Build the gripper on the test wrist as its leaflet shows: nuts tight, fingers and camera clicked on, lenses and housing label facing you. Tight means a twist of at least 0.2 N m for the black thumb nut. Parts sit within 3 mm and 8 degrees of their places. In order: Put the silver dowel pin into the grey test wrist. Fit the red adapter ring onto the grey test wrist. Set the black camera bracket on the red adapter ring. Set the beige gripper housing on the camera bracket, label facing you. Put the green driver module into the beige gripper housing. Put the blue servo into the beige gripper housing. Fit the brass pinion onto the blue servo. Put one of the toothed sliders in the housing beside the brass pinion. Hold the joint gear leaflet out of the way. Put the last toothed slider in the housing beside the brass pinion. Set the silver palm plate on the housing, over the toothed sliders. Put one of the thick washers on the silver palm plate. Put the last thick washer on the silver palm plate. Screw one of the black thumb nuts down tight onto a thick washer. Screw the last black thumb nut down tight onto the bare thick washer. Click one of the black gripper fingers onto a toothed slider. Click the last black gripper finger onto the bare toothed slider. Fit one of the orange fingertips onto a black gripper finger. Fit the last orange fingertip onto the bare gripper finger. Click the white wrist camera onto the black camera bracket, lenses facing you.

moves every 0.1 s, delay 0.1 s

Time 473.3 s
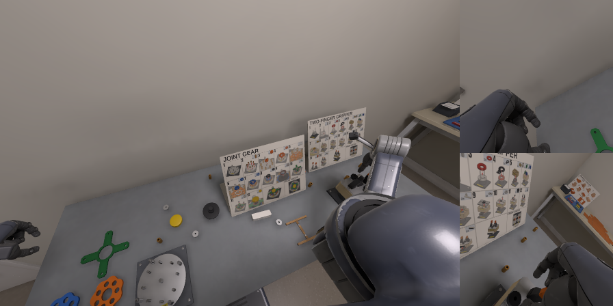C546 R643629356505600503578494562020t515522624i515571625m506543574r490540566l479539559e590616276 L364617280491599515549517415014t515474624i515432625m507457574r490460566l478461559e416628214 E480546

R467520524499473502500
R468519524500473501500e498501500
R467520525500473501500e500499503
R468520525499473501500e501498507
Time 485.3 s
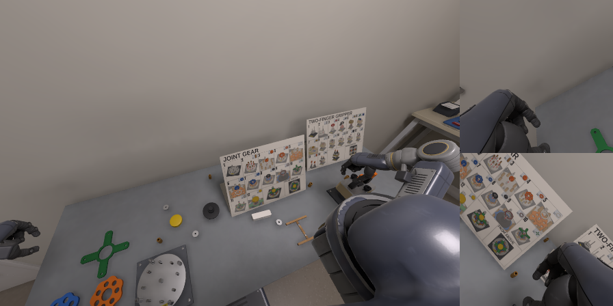C546 R617624338500600501438499578016t515525624i515568626m507544573r490540566l479539560e597612270 L364617280491599515549517415014t515474624i515432625m507457574r490460566l478461559e416627214 E480546

R467501492500487501500
R476501494500490501500
R486501496499494501500
hold
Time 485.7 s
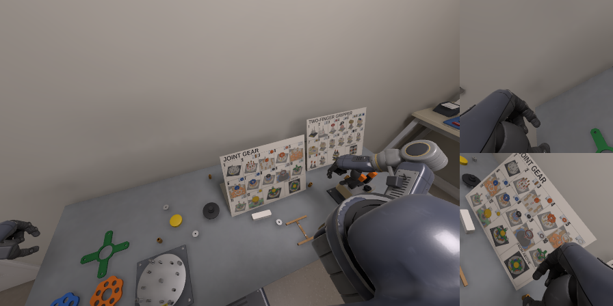C546 R604624336499600501425499566016t515525624i515568626m507544573r490540566l479539560e592616269 L364616280491599515549517415014t515474624i515432625m507457574r490460566l478461559e416627214 E480546

R499500499500499500500
R500499499
hold
Rt500499500i500502500m499500501
Rt500491502i500511502m499501512
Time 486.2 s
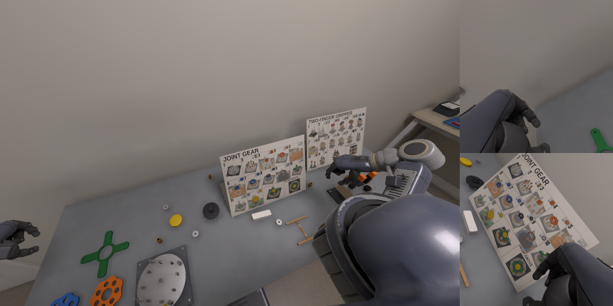C546 R603624336500600501424499565016t515525624i515568626m507544573r490540566l479539560e592616269 L364616280491599515549517415014t515474624i515432625m507457574r490460566l478461559e416627214 E480546

Rt500478502i504524502m498513534
Rt500469500i504528500m498543548
Rt500471497i507525497m499557538
Ri506515496m502545517
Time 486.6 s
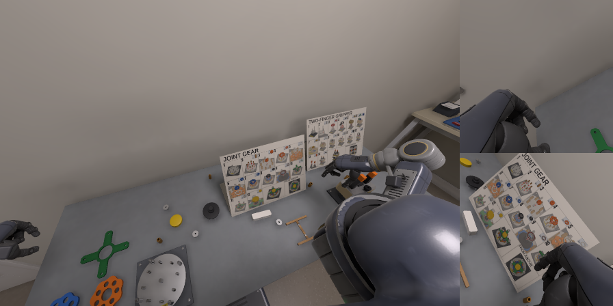C546 R603624336499600501424499565053t515506626i518591628m505555608r490540566l479539560e592616269 L364616280491599515549517415014t515474624i515432625m507457574r490460566l478461559e416627214 E480546

Rm502526502
Ri502504499m502511500
hold
R498495498m500502500
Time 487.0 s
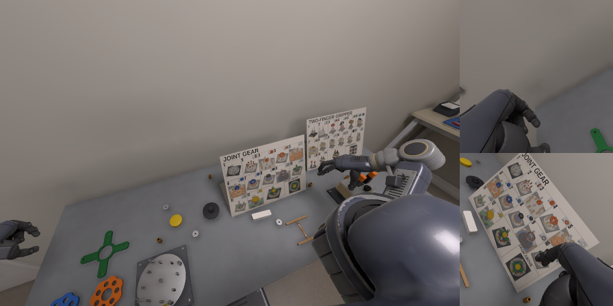C546 R603624336499600501424499565096t515488623i523602625m506604625r490540566l479539560e592616269 L364616280491599515549517415014t515474624i515432625m507457574r490460566l478461559e416627214 E480546

R494488498500498500500
R483492496500493500500
R468507492500487500500e492507494
R458520490500483500500e486512488
